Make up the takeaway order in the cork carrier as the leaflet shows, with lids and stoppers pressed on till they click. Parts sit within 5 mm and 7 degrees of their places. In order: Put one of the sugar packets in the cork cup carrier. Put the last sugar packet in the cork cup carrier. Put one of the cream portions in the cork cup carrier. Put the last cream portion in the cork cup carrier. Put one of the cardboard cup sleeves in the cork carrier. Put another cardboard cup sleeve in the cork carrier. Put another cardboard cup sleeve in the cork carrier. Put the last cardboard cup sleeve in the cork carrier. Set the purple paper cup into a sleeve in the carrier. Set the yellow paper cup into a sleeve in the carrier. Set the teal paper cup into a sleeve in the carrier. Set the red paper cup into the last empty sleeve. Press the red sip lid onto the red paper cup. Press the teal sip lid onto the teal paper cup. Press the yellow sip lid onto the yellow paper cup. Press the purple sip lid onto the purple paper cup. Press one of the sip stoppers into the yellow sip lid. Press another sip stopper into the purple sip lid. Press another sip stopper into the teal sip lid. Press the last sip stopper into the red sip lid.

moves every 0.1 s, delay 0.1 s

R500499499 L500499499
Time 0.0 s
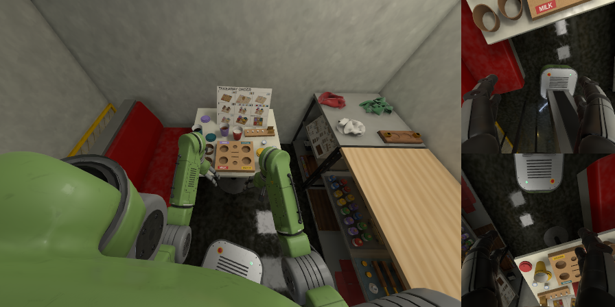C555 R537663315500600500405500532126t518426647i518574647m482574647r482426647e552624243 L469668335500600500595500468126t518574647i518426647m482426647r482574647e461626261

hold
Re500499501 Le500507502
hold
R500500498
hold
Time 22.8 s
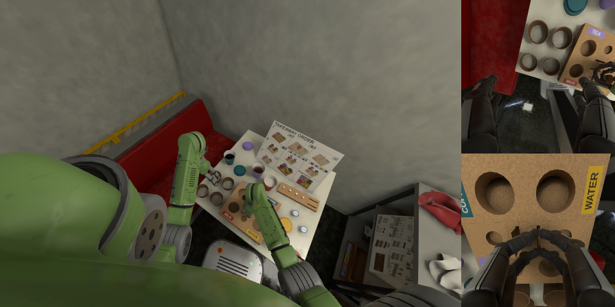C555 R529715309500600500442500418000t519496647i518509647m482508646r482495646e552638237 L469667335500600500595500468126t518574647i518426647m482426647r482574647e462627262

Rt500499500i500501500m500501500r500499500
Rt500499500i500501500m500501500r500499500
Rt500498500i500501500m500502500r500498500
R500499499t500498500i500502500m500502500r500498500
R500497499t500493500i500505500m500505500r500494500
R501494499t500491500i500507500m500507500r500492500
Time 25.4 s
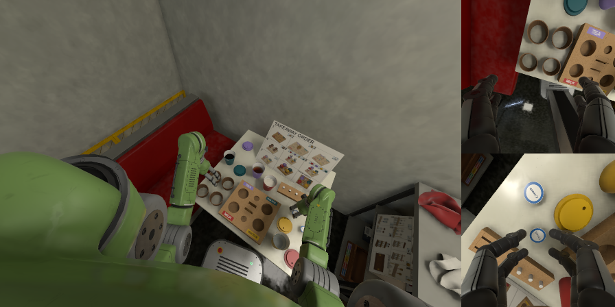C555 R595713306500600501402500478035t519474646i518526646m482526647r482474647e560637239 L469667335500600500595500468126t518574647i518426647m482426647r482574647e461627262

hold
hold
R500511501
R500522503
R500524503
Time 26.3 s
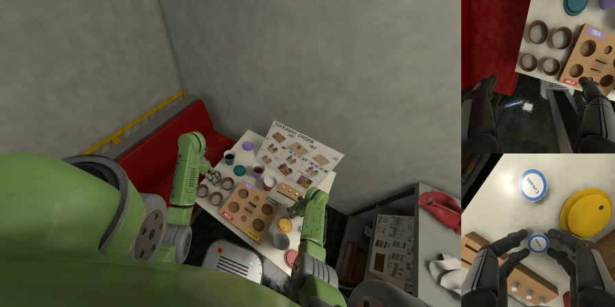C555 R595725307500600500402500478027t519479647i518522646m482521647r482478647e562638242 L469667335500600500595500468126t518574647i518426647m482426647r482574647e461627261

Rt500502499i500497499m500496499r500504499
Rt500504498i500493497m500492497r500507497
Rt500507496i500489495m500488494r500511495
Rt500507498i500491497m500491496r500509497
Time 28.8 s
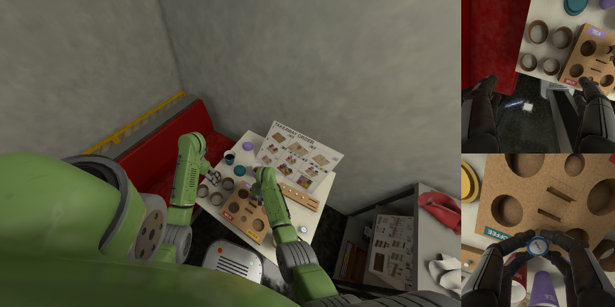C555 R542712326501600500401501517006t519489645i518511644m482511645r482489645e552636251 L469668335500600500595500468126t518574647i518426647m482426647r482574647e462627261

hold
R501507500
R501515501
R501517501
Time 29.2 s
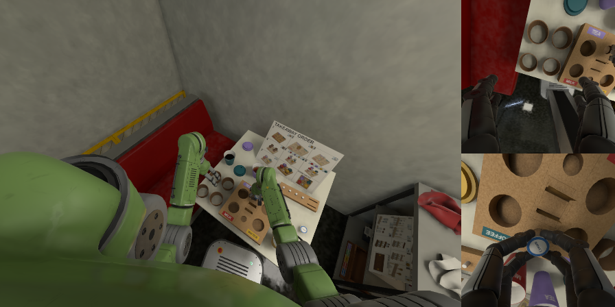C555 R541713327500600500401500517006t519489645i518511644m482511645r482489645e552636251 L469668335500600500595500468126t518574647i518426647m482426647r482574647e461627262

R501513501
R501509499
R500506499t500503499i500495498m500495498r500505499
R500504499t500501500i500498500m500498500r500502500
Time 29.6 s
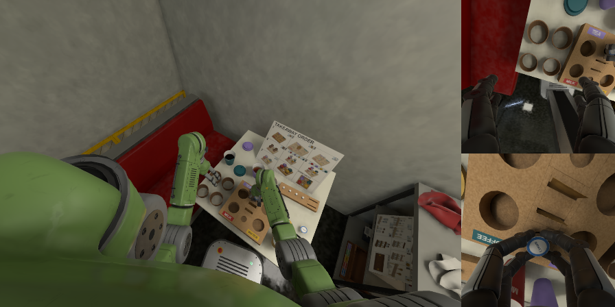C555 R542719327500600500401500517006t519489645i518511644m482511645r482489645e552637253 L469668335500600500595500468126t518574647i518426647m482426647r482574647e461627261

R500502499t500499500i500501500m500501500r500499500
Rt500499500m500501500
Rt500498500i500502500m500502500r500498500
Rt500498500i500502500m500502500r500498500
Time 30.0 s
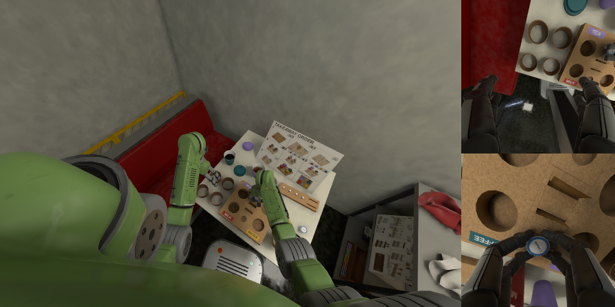C555 R542720327500600500401500517009t519487645i518512644m482512645r482488645e552637253 L469668335500600500595500468126t518574647i518426647m482426647r482574647e461627262

Rt500493500i500507500m500508500r500493500
Rt500491501i500510502m500511501r500490501
Rt500492501r500492501
hold
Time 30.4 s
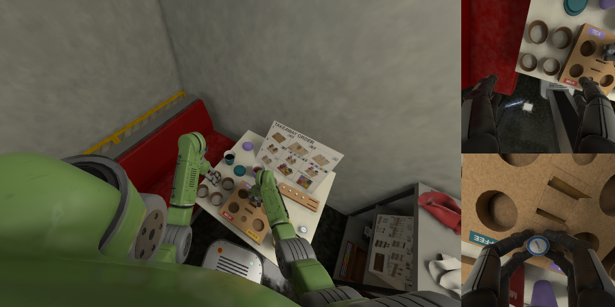C555 R542720327500600500401500517020t519481645i518518645m482518645r482482645e552637253 L469668335500600500595500468126t518574647i518426647m482426647r482574647e461627261

Rt499497501m500504501r500498501
R500499498t500499501 L500501499500499500500t500497500i500503500m500503500r500497500
R501488498i500503501 L498509500500493500500t500492500i500509500m500509500r500491500
R504478496t500497500i500504500m500504500r500496500e501500497 L496519501500485500500t500488500i500512500m500512500r500488500e500507498
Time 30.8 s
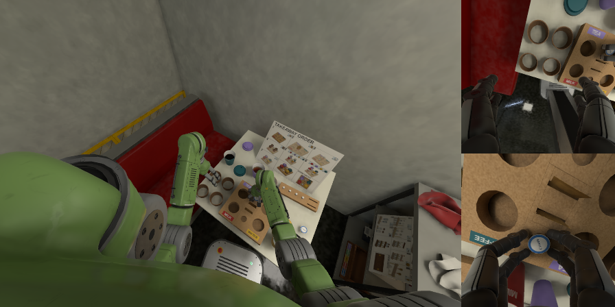C555 R542720327500600500401500517030t518476647i518522646m482524646r482478646e552637253 L469668335500600500595500468126t518573647i518427647m482427647r482573647e461628262

R519477486t500498500m500502500 L494529502500478500500t500489500i500511500m500511500r500489500e500510497
R537484473r500497500 L493536502501472500500t500492500i500511500m500511500r500489500
R548492464 L492540501501469500500t500494500i500511500m500511500r500489500
R553498462e507498466 L492541502501468500500t500495500i500504500m500504500r500496500
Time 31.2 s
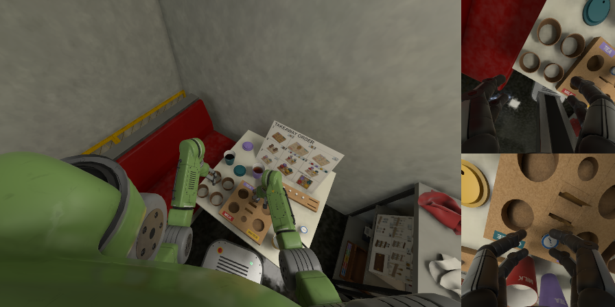C555 R550712321500600501401499517035t519474647i518526646m482526647r482474646e554638245 L467679336500600499600500497104t518560647i518440647m482440647r482560647e462632261

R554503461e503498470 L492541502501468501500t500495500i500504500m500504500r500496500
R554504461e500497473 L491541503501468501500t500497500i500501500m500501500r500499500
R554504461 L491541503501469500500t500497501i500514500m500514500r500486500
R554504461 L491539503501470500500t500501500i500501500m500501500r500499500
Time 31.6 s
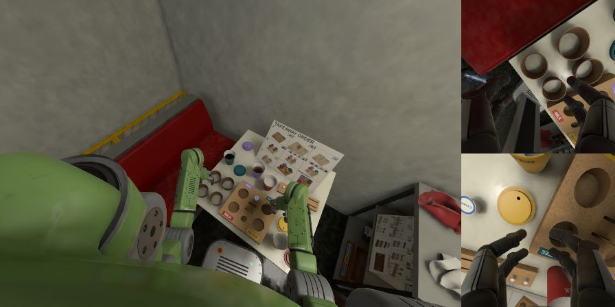C555 R572711306499600501401499517036t519474647i518526646m482526647r482474646e555637232 L463696337500600499591501542091t518554647i518447647m482447647r482553647e461638261

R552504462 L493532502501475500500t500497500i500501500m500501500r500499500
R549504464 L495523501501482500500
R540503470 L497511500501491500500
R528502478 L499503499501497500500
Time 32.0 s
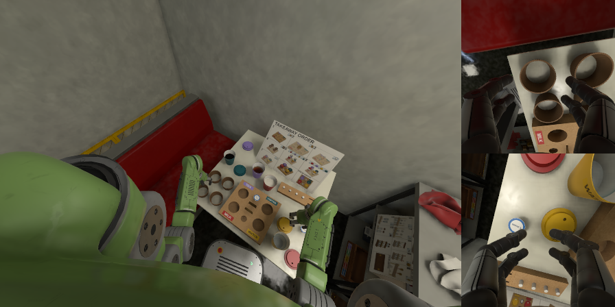C555 R594713291499600501401499517036t519474647i518526646m482526647r482474646e554636227 L461710339500600499570500572085t518552647i518450647m482450647r482550647e461641262

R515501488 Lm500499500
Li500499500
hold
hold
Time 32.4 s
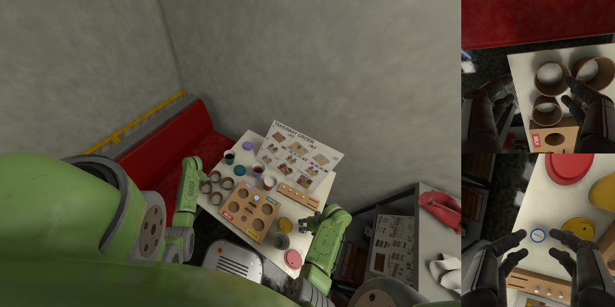C555 R601713286499600500401499517036t519474647i518526646m482526647r482474646e554636227 L460711339500600500568500574085t518551647i518450647m482450647r482550647e461641262

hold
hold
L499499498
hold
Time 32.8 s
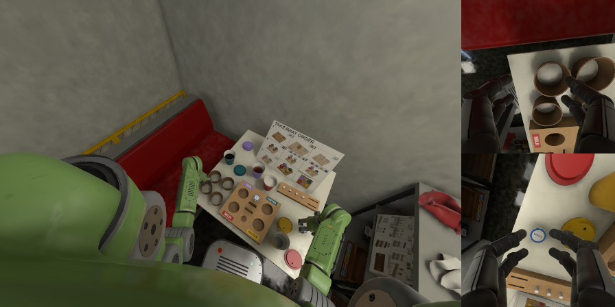C555 R601713286500600500401500517036t519474647i518526646m482526647r482474646e554636227 L460711339500600500568500573085t518551647i518450647m482450647r482550647e461641262

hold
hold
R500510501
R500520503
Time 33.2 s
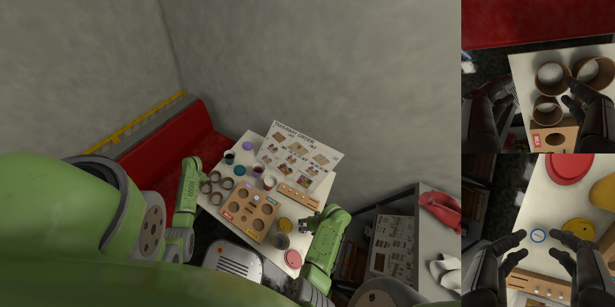C555 R601714286500600500401500517036t519474647i518526646m482526647r482474646e554636227 L460711339500600500568500573085t518551647i518450647m482450647r482550647e461641262

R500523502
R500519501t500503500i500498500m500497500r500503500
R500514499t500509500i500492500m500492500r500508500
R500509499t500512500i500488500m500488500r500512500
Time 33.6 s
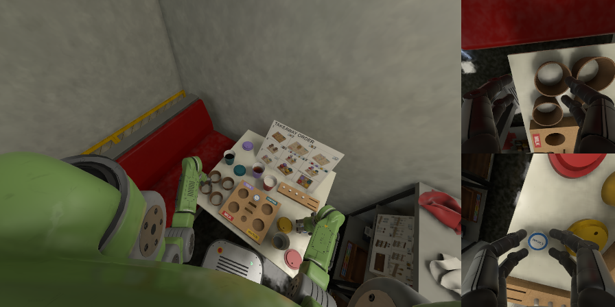C555 R601723287499600500401500517033t519476647i518525646m482525647r482475647e555638229 L460711338500600500568500573085t518551647i518450647m482450647r482550647e461641262

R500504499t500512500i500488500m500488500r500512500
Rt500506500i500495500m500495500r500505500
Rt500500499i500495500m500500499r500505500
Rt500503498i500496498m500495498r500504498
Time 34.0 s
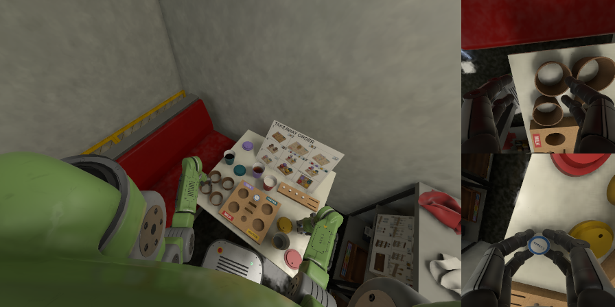C555 R601725287500600500401500517012t519487647i518515647m482516647r482485647e556638229 L460711339500600500568500573085t518551647i518450647m482450647r482550647e461641262

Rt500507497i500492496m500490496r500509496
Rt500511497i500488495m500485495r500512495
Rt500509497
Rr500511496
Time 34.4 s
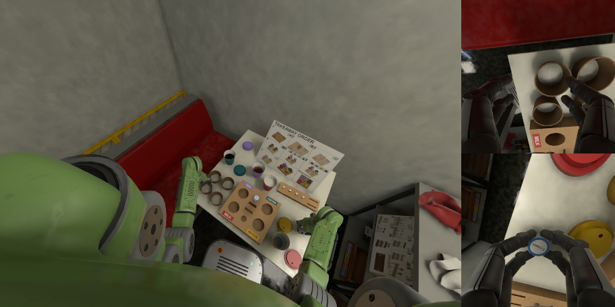C555 R601725287500600500401500517003t519491645i518510644m482513646r482489645e556638229 L460711338500600500568500573085t518551647i518450647m482450647r482550647e461641262

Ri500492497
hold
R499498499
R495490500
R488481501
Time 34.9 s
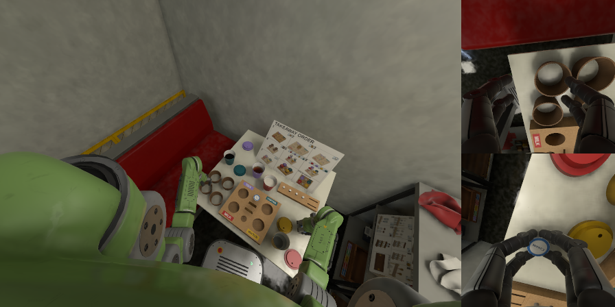C555 R601724287500600500401500517001t519492645i518509644m482512646r482489645e556638229 L460711338500600500568500573085t518551647i518450647m482450647r482550647e461641262

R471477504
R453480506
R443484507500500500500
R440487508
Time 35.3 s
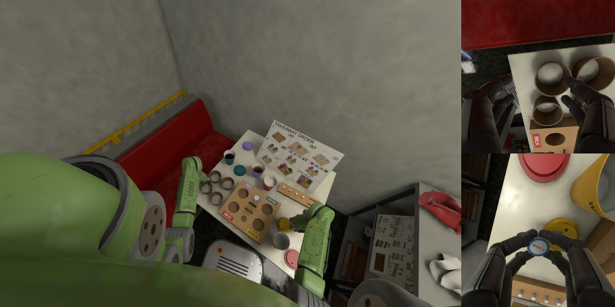C555 R587716289500600500401500517001t519492645i518509644m482512646r482489645e552637223 L460711338500600500568500573085t518551647i518450647m482450647r482550647e461641262

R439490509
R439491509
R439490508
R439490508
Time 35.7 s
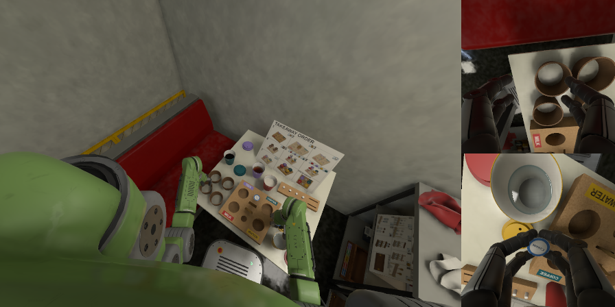C555 R562711293502600500401501517001t519492645i518509644m482512646r482489645e553636217 L460711339500600500568500573085t518551647i518450647m482450647r482550647e461641262

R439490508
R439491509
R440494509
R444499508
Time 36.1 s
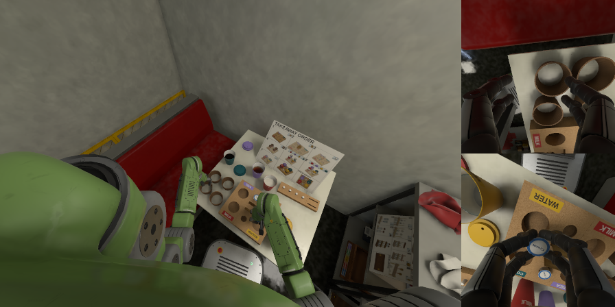C555 R537707296501600500401501517001t519492645i518509644m482512646r482489645e556636221 L460711339500600500568500573085t518551647i518450647m482450647r482550647e461641262

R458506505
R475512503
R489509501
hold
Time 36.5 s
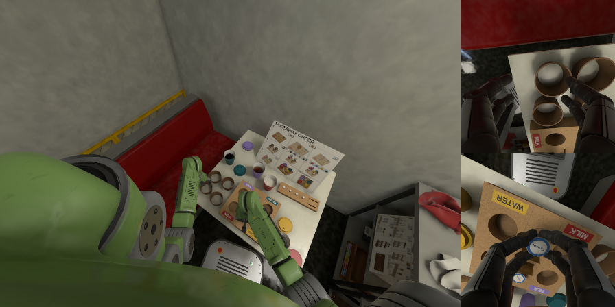C555 R522710298501600500401501517001t519492645i518509644m482512646r482489645e555638229 L460711338500600500568500573085t518551647i518450647m482450647r482550647e461641261

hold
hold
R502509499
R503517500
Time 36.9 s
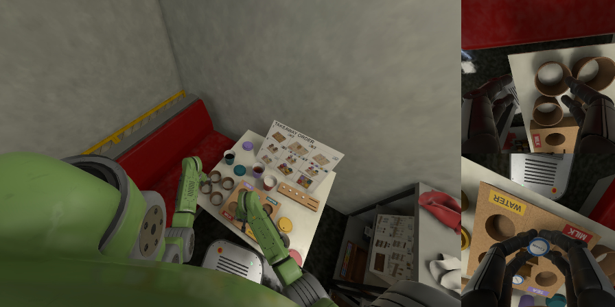C555 R521711298500600500401500517001t519492645i518509644m482512646r482489645e554638229 L460711339500600500568500573085t518551647i518450647m482450647r482550647e461641262

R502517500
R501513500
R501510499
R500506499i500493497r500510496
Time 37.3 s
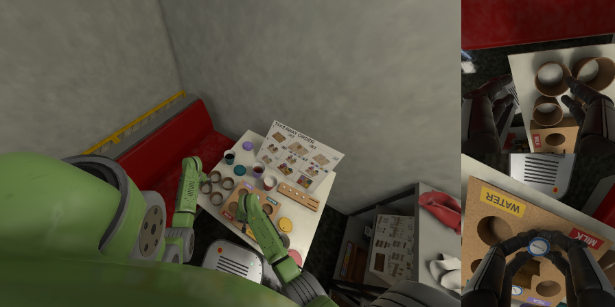C555 R522718298500600500401500517001t519492645i518509644m482512646r482489645e554639230 L460711338500600500568500573085t518551647i518450647m482450647r482550647e461641262

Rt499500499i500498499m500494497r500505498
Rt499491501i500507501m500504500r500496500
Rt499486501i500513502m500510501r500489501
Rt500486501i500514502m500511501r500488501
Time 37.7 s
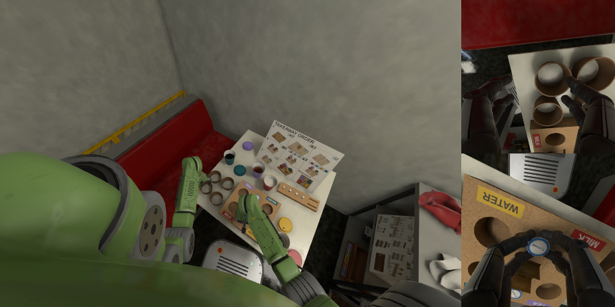C555 R522719298500600500401500517008t519487645i518512645m482514646r482487645e554640230 L460711339500600500568500573085t518551647i518450647m482450647r482550647e461641262

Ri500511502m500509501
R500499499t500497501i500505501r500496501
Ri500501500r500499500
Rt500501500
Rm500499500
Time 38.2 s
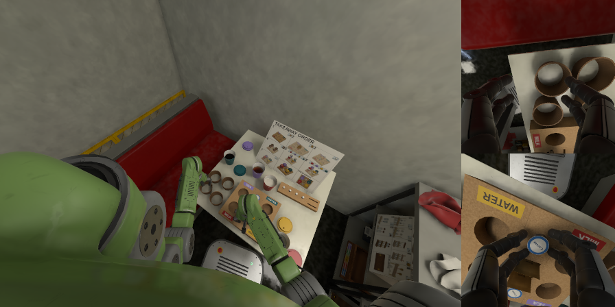C555 R522719298500600500401500517030t518477647i518523646m482524647r482477647e554640230 L460711338500600500568500573085t518551647i518450647m482450647r482550647e461641262

Rm500499500
R500498499 L501499500500499500500t500497500i500502500m500502500r500498500
R501488499 L504499504500494500500t500496500i500504500m500504500r500496500
R504477499t500497500i500503500m500503500r500497500 L507499509500488501500t500490499i500514499m500514499r500486499
R514472497t500491500i500509500m500509500r500491500e504492490 L512499515500480501500t500499500i500502500m500502500r500498500
